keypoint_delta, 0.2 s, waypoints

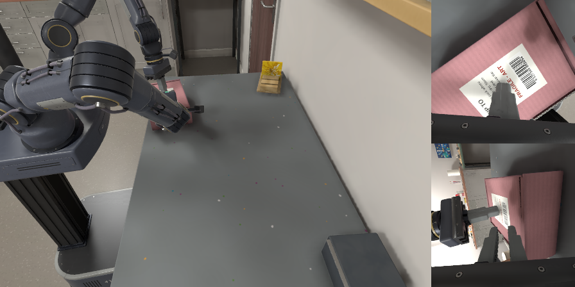R -186 520 808, -26 37 89, 10 93 -36, 14. L -220 544 928, 14 98 -15, -41 -8 -91, 0. Base. Camera 629, -2 66 75, 100 3 0

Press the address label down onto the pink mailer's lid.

R500500500 L504492485499499495502500504 B500500500
